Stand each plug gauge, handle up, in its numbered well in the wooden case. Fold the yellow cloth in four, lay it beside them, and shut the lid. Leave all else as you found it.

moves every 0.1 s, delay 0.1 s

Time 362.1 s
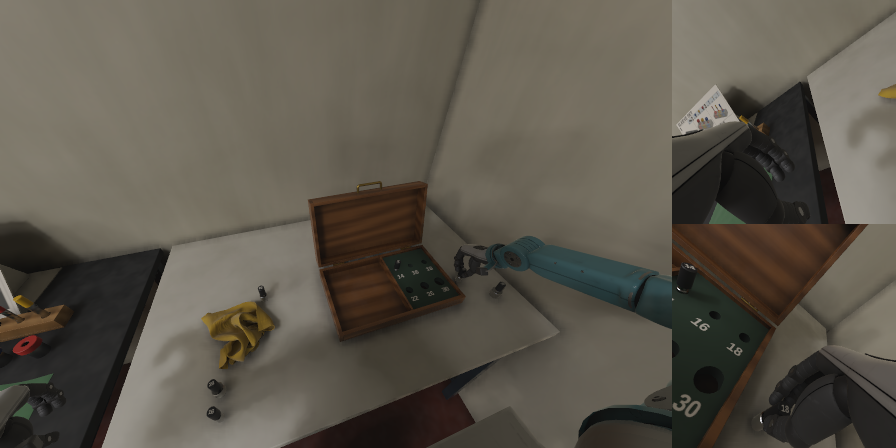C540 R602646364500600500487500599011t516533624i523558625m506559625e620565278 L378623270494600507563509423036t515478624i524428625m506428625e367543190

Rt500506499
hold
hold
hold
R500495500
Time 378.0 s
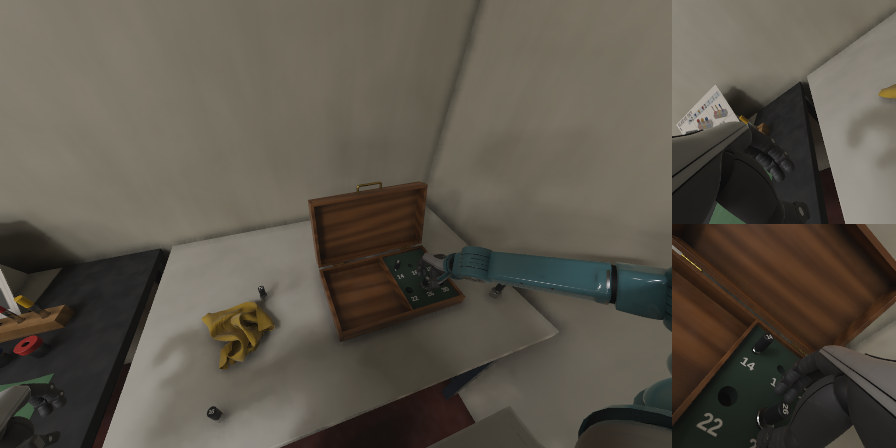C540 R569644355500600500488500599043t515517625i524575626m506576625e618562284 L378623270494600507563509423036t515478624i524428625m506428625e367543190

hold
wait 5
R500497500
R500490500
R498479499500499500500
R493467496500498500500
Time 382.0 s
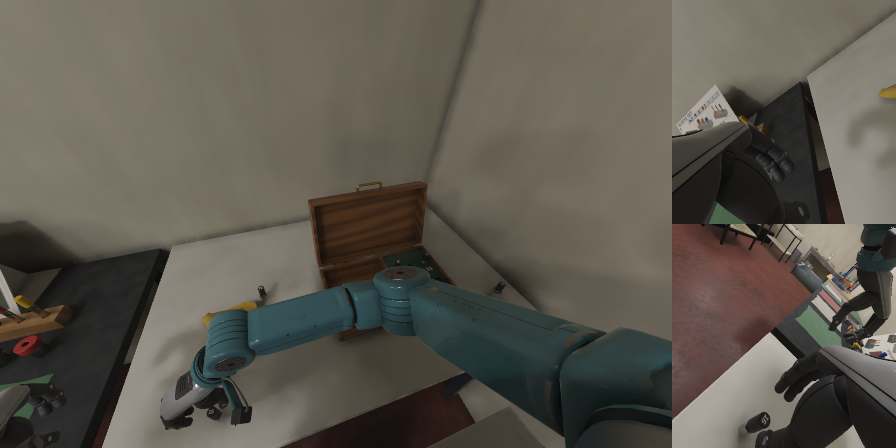C540 R435636276500600500405500470046t515516625i524577626m507577625e527584302 L378623270494600507563509423036t515478624i524428625m506428625e367543190

R501504500t500506500i500494500m500494500
R501510500t500512500i500488500m500489500
R500518500t500513500i500487500m500488500
R500523500t500512500i500487500m500487500
R500521499t500510500i500494500m500492500
R500514500t500504500i500494500m500494500
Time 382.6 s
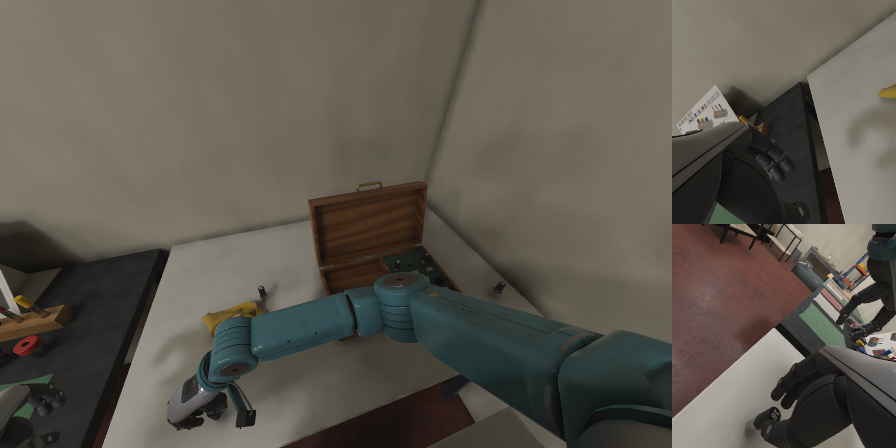C540 R435643276500600500404500470020t515529625i524564626m507565626e528587300 L378623270494600507563509423036t515478624i524428625m506428625e367543190

R500507500t500500499i500498499m500499499
Rt500503498i500497499m500497498
Rt500508497i499496498m500496498
Rt501510497i499496498m500495498
Ri499496499
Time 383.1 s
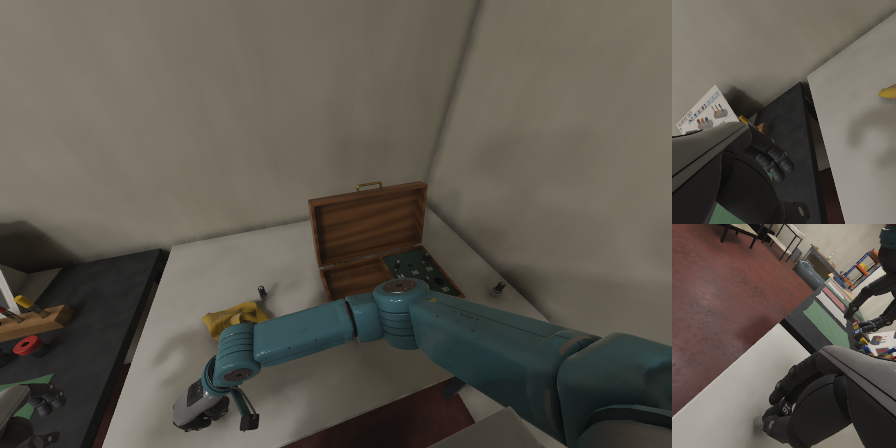C540 R436647276500600500404500470012t516533624i524558625m507560625e528589299 L378623270494600507563509423036t515478624i524428625m506428625e367543190

Rt500509498
Rm499495498
hold
hold
R500493500
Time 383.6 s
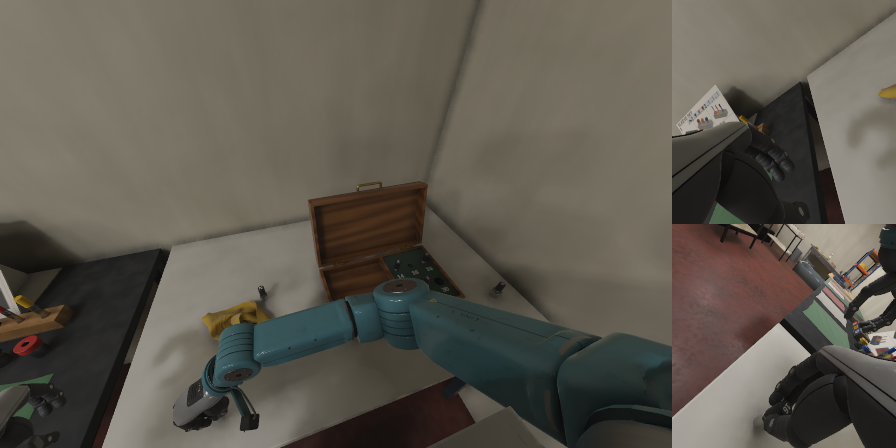C540 R436647276500600500404500470010t516534624i523557625m506560625e528589299 L378623270494600507563509423036t515478624i524428625m506428625e367543190

R500484500
R500469501
R504459504500502500500
R518460515500507500500
R534470526499512500500e536489522
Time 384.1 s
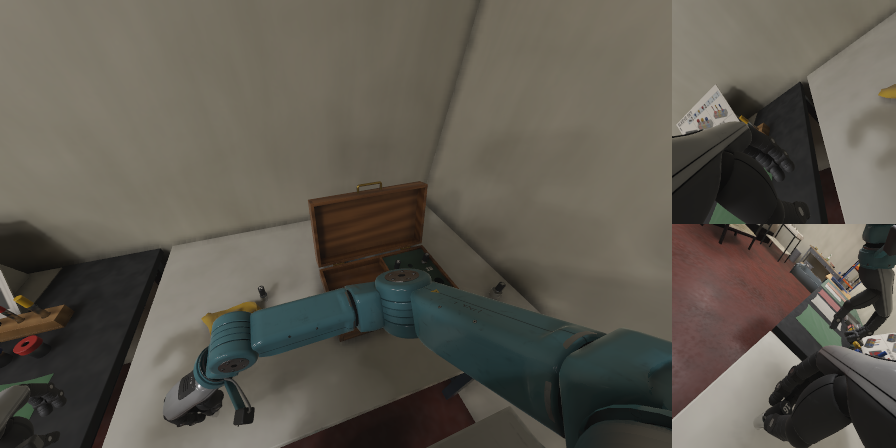C540 R436635276500600501404500471010t516534624i523557625m506560625e528585303 L378623270494600507563509423036t515478624i524428625m506428625e367543190

R544484535499516500500
R549494539500518500500
R550500539500519500500
R550500540500519500500
R550501540500520499500
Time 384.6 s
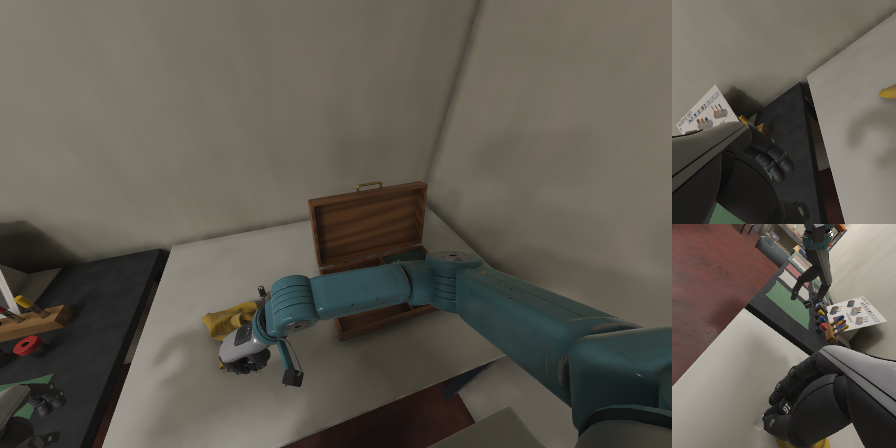C540 R459627294499600500400499500010t516534624i523557625m506560625e554583310 L378623270494600507563509423036t515478624i524428625m506428625e367543190

R550500540500520499500
R550500539500520499500
R550500540500521500500
R550500540500521500500e544486489
R550500540500521499500e540484489
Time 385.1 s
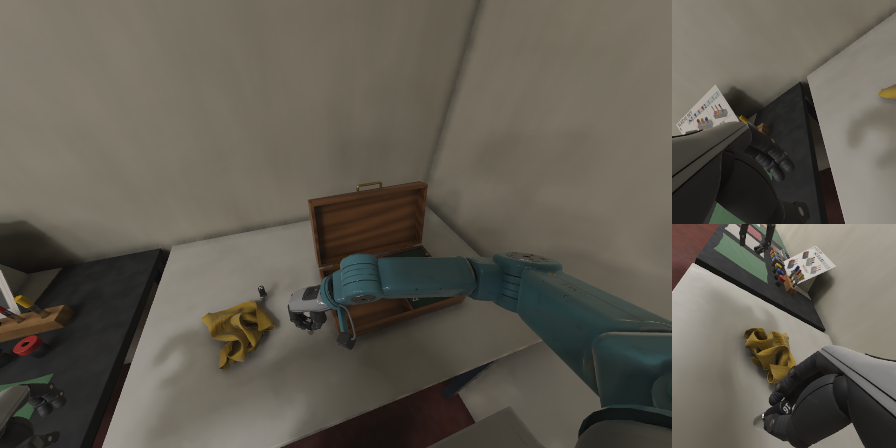C540 R486627315500600500407500537010t516534624i523557625m506560625e581580306 L378623270494600507563509423036t515478624i524428625m506428625e367543190

R549500540500521499500e536484488
R550500540500521500500
R550500540501521500500
R550500539500521500500
R550500540500521499500t499507497i499496498
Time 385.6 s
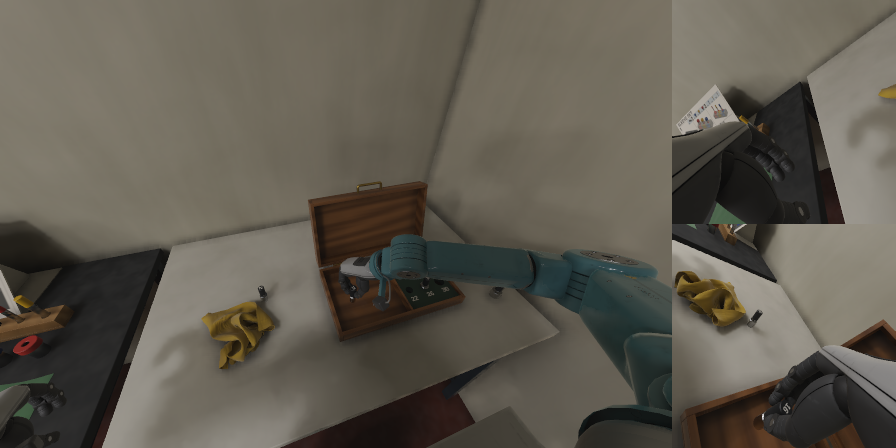C540 R513627336500600500428500569010t516534624i523557625m506560625e601572299 L378623270494600507563509423036t515478624i524428625m506428625e367543190

R550500540500520499500
R550500540500520500500
R550499540501520500500
R550500540501520499500e508489497
R549500539500519500500
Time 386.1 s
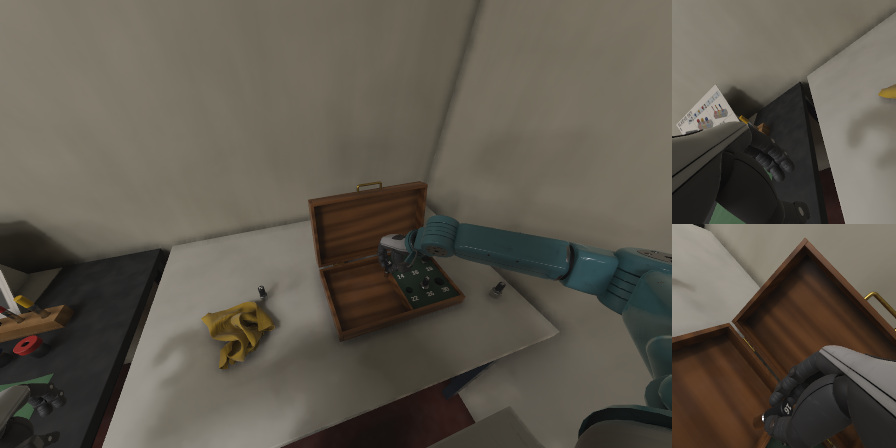C540 R540627357500600500458500591010t515533623i523557624m506560625e609565294 L378623270494600507563509423036t515478624i524428625m506428625e367543190

R546501537500517500500
R540504532500515500500
R528514522501510499500
R515522512501505499500
R506523505
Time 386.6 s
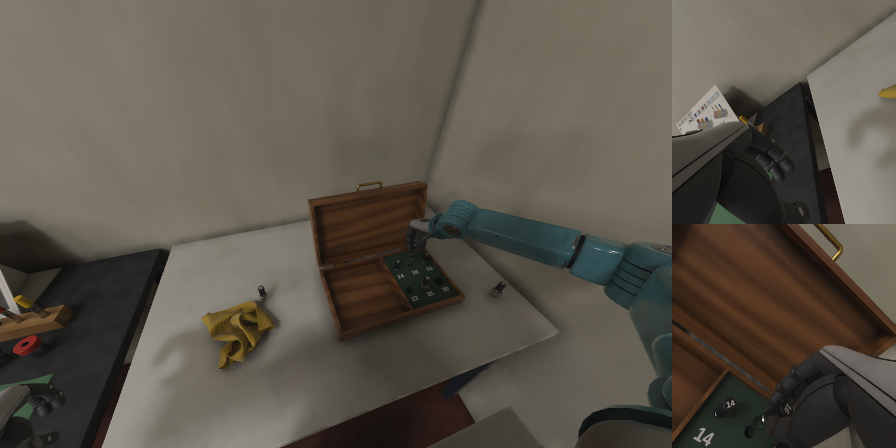C540 R562629374500600500486500599010t515533623i523557624m506560625e610564294 L378623270494600507563509423036t515478624i524428625m506428625e367543190

R502518501500501500500
R500510500
R500504500
hold
hold
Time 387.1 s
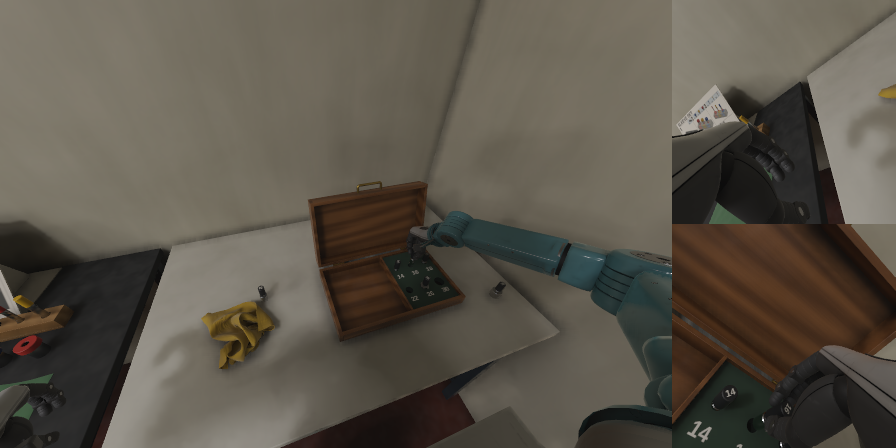C540 R564637375500600500488500599010t515533623i523557624m506560625e608567294 L378623270494600507563509423036t515478624i524428625m506428625e367543190

hold
R499504499
R499509499
R499512499
R500512500
R500512500
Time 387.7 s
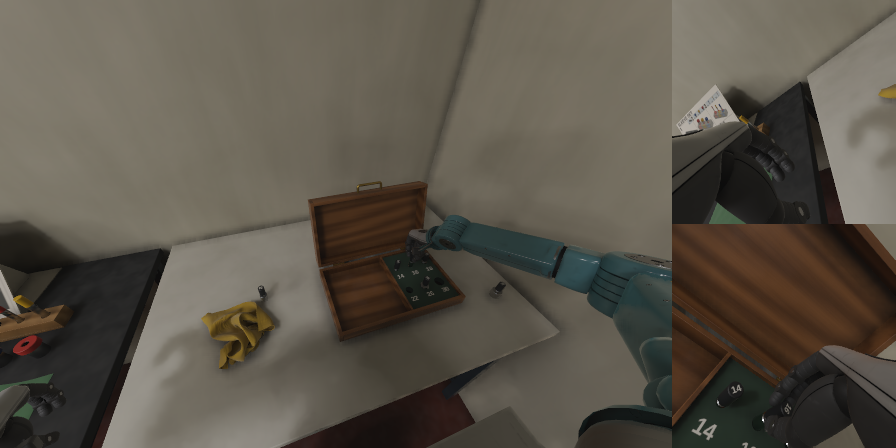C540 R563640375500600500488500599010t515533623i523557624m506560625e607569294 L378623270494600507563509423036t515478624i524428625m506428625e367543190

R500511500
hold
R500502500
hold
hold
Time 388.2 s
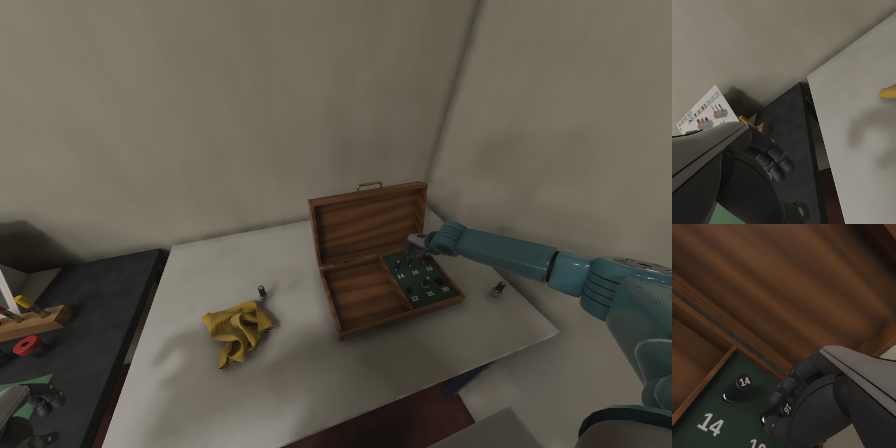C540 R563644375500600500488500599010t515533623i523557624m506560625e606571295 L378623270494600507563509423036t515478624i524428625m506428625e367543190

hold
Rt500504499i500498499m500498499
Rt501500500i500499500m500499500
Rt500499500i500501500m500501500
Rt500498500i500502500m500502500
Rt500498500i500503500m500503500
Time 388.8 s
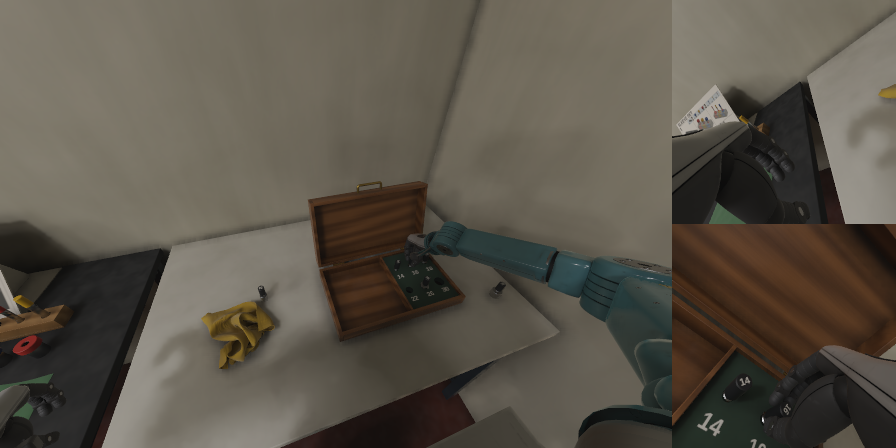C540 R563644375500600500488500599013t515531624i523557624m506561625e606571295 L378623270494600507563509423036t515478624i524428625m506428625e367543190

Rt500498500i500503500m500503500
Rt500492500i500511501m500509500
Rt500486501i500516501m500514500
Rt500488501i500515501
hold
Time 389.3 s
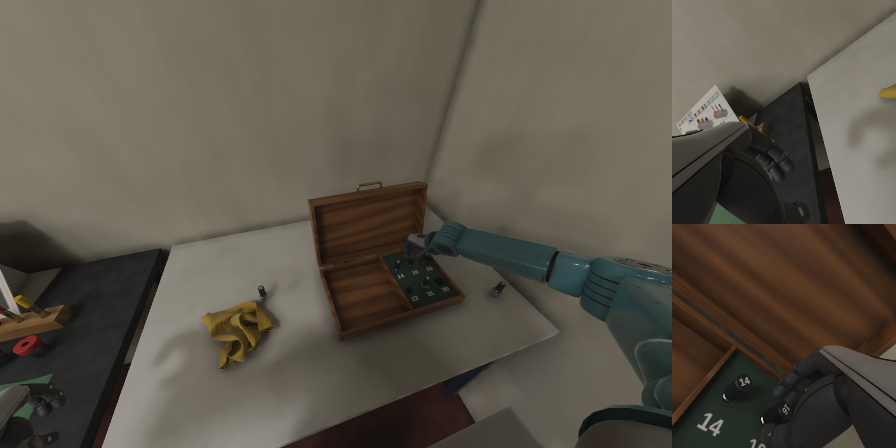C540 R563644375500600500488500599036t515521624i523571625m506573625e606571295 L378623270494600507563509423036t515478624i524428625m506428625e367543190

hold
hold
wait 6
R500497500
R500491500
R501481499
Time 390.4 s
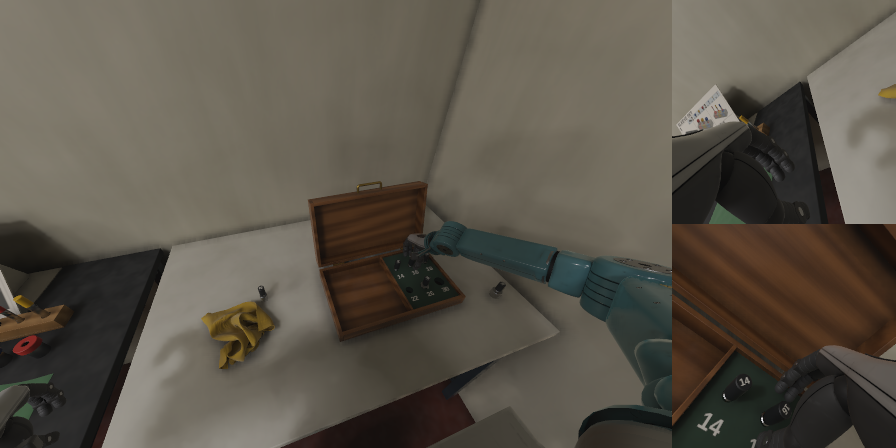C540 R563644375500600500488500599046t515516625i523577626m506577625e606570295 L378623270494600507563509423036t515478624i524428625m506428625e367543190

R504470498500501500500
R516469494500504500500
R534477488500508500500
R549488482500511500500
R554495480500512500500
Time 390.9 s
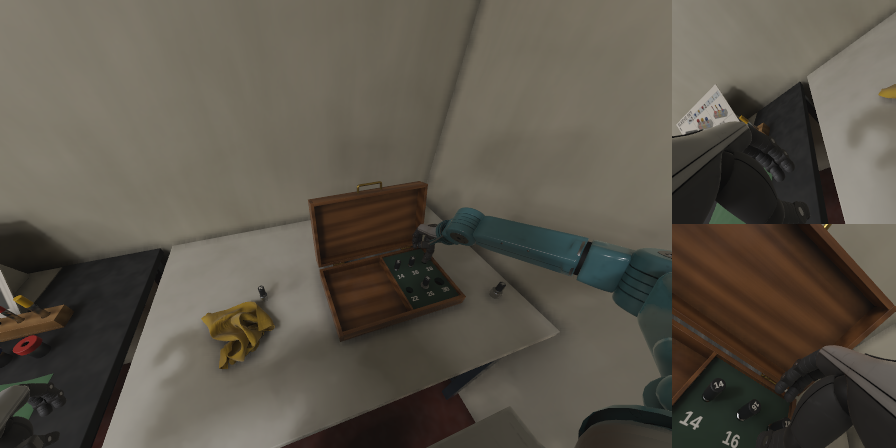C540 R571631372500600500494500600046t515516625i523577626m506577625e613563290 L378623270494600507563509423036t515478624i524428625m506428625e368543190

R555498480500513500500
R554499480499513500500
R554499480499513500500
R555499480500513500500
R555499480500513500500
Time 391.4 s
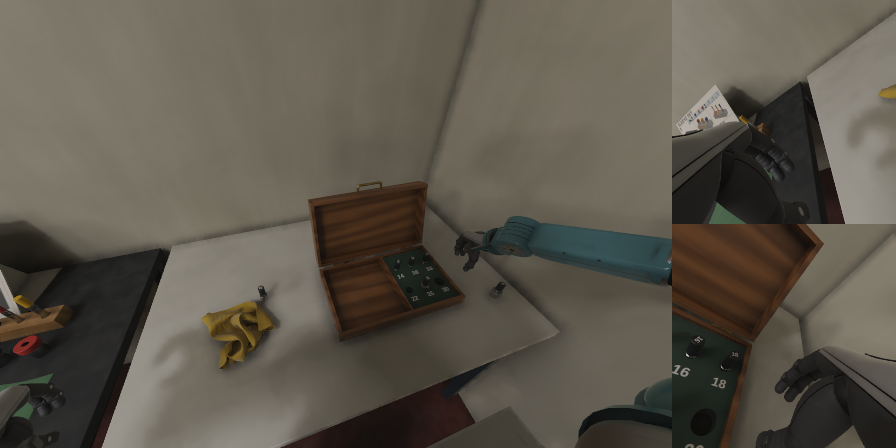C540 R599630361500600500517500599046t515516625i523577626m506577625e624549278 L378623270494600507563509423036t515478624i524428625m506428625e367543190

R553499480500513500500
R546503483500511500500
R536510487500508499500
R522515492499505499500
R509516497
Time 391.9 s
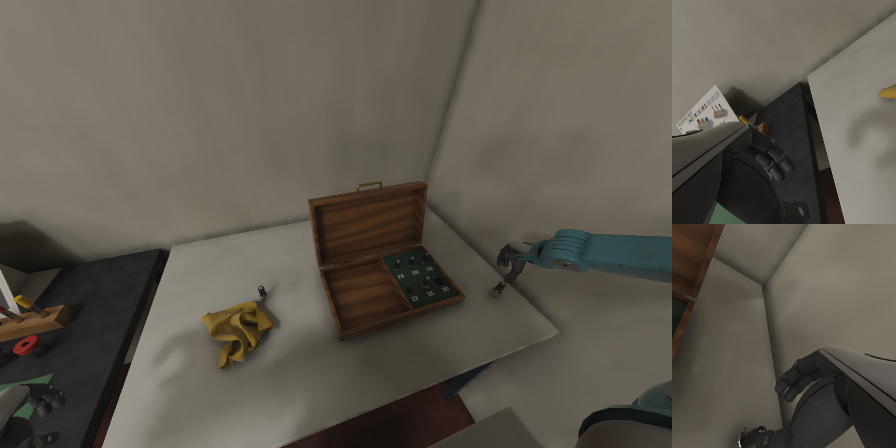C540 R624631352500600501537500593046t515516625i523577626m506577625e627539272 L378623270494600507563509423036t515478624i524428625m506428625e367543190

R501512499500501500500
hold
R500501500
hold
hold
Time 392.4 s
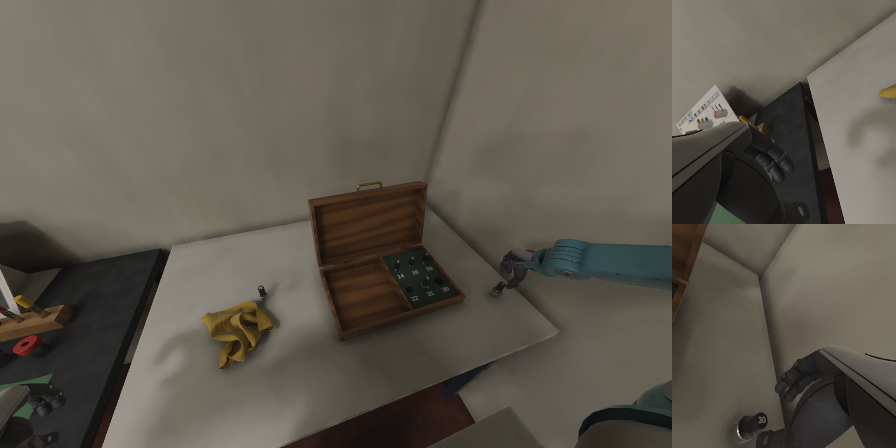C540 R627636350500600500539500592046t515516625i523577626m506577625e626542272 L378623270494600507563509423036t515478624i524428625m506428625e367543190

R498504500t501505500i500497500m500497500
R497510499t501510500i500491500m500492500
R498518498t500513500i500488500m500488500
R499523499t500512500i500487500m500488500
R498521500t500512500i500488500m500488500
R500514500t500503499i500498499m500499499
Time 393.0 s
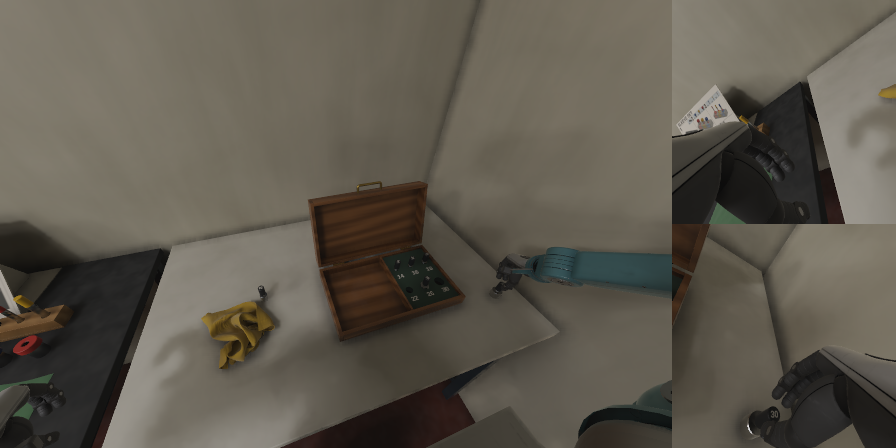C540 R626643350500600500539500592022t515528625i523565626m506566625e625546274 L378623270494600507563509423036t515478624i524428625m506428625e367543190

R501507499t500506498i500497499m500498499
Rt501509496i500497498m500497498
hold
hold
Rm500496498
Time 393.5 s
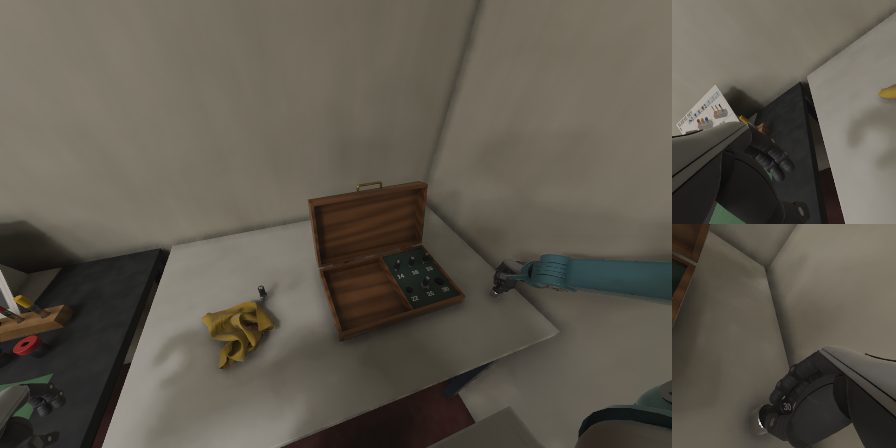C540 R626647350500600500539500592010t516535623i524559625m506562625e625549275 L378623270494600507563509423036t515478624i524428625m506428625e367543190

Rt500503500i499499500m500497499
hold
hold
Rt500505499i500498500
hold
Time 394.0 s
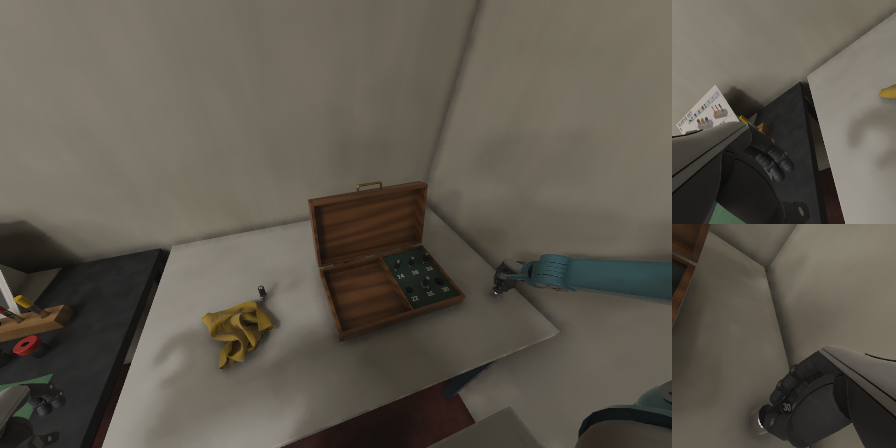C540 R626646350500600500539500592011t516535624i523560625m506562625e625549275 L378623270494600507563509423036t515478624i524428625m506428625e367543190

hold
R499494500
R499487501
R500473501t499506498i499497499m500495499
R498463501500499500500
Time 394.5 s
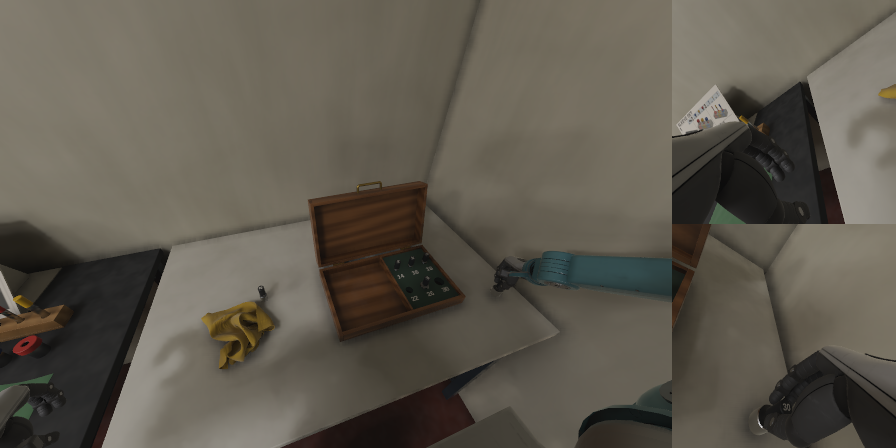C540 R625643350500600500539500592011t516535624i524559625m506562625e625547274 L378623270494600507563509423036t515478624i524428625m506428625e367543190

R484459503500494500500
R468464505500489500500t500507498i500496499m500495498
R454477508500484500500t500509498
R446491510500481500500m500494498
R443498511500480500500i499497499
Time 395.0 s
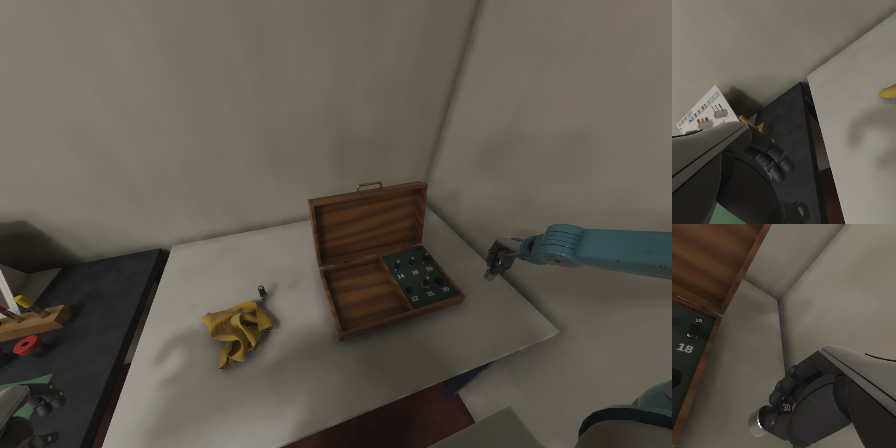C540 R611627353500600500522500598010t515535624i524558625m506562625e627538271 L378623270494600507563509423036t515478624i524428625m506428625e367543190

R443500511500480501500
R449502509500482501500
R458507507500485500500
R472515505500490500500
R486522503500495500500e493515510
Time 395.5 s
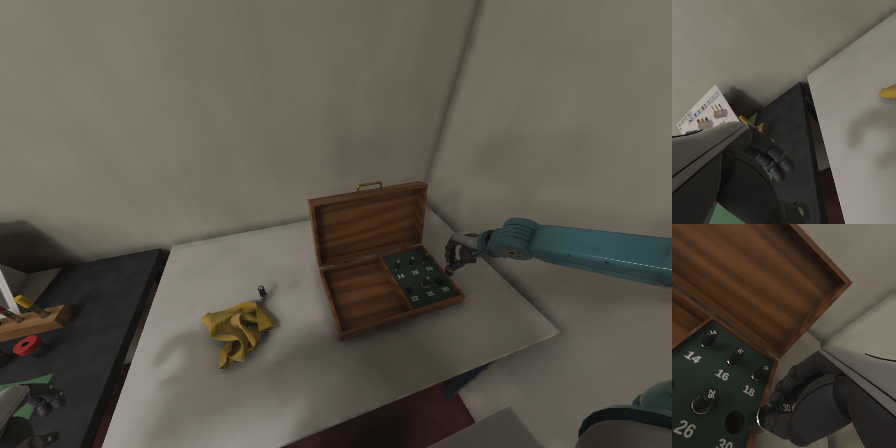C540 R585628358500600500490500600010t515535624i524558625m506562626e624549277 L378623270494600507563509423036t515478624i524428625m506428625e367543190

R495522501
R499515500
R501509499
R500503499
hold
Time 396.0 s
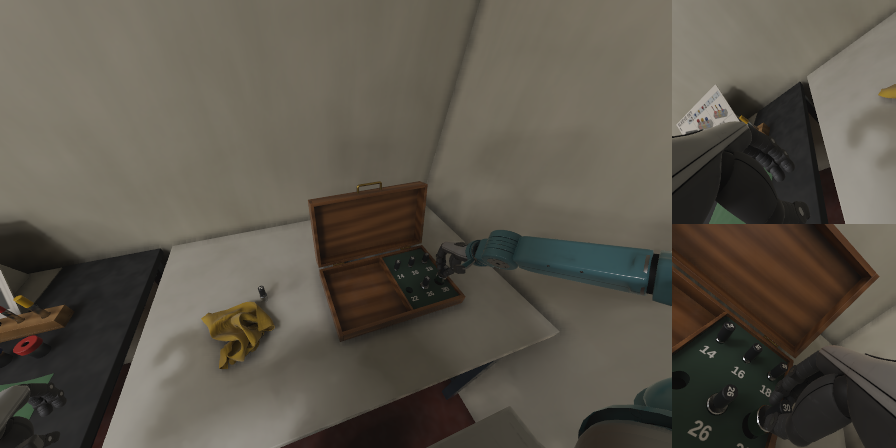C540 R583637358500600500488500599010t515535624i524558625m506562626e621554281 L378623270494600507563509423036t515478624i524428625m506428625e367543190

hold
hold
R500504500
R500508500
R500512500
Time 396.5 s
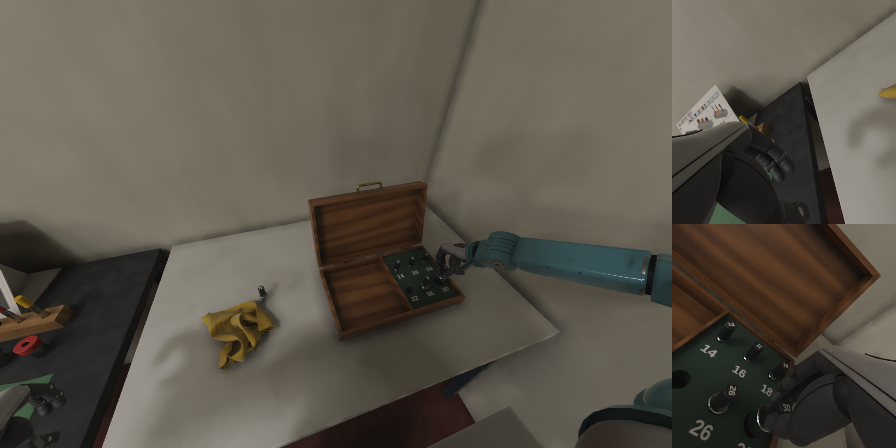C540 R583638358500600500488500599010t515535624i524558625m506562626e621555281 L378623270494600507563509423036t515478624i524428625m506428625e367543190

R501512500t501509497m500493497
R500512500
R500510500
R500506500
hold
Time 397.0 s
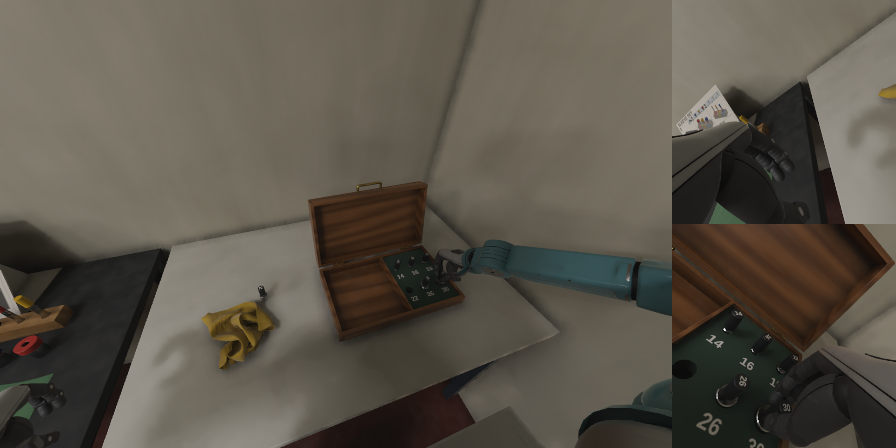C540 R583644358500600500488500599010t516535624i524558625m507561625e620558282 L378623270494600507563509423036t515478624i524428625m506428625e367543190

hold
Rt500507498i500498499m499495498
Rt500502500i500499500m500498500
Rt500499500i500501500m500501500
Rt500499500i500502500m500502500
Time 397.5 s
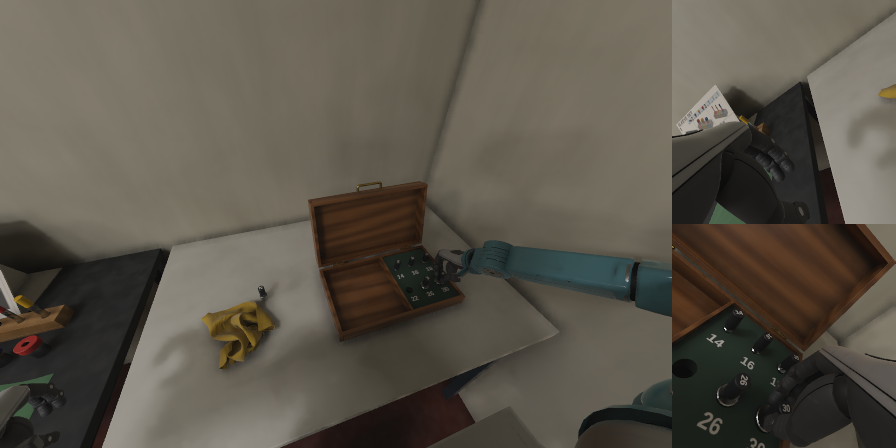C540 R583644358500600500488500599011t516533625i524558625m506561626e620559282 L378623270494600507563509423036t515478624i524428625m506428625e367543190

Rt500499500i500502500m500502500
Rt500498500i500503500m500503500
Rt500494500i500506500m500506500
Rt500488499i500512500m500510499
Rt499486500i500515501m500513500
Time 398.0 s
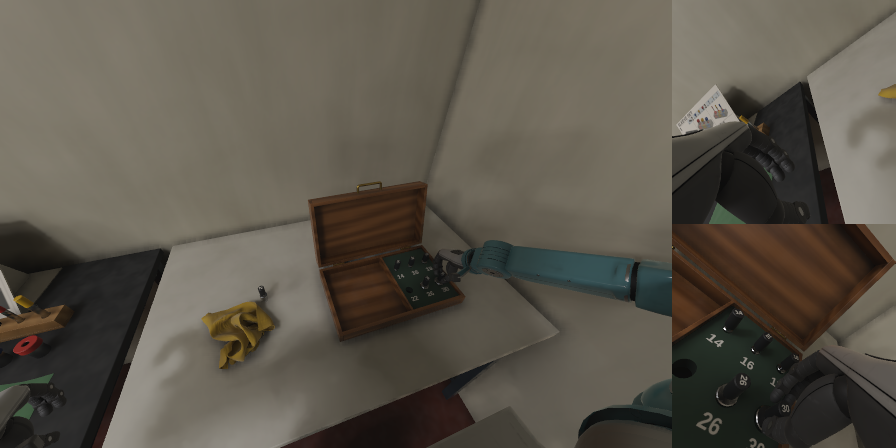C540 R583644358500600500488500599021t516529625i524563625m507567625e620559282 L378623270494600507563509423036t515478624i524428625m506428625e367543190

Ri500512500m500509500
hold
Ri500502500
hold
hold
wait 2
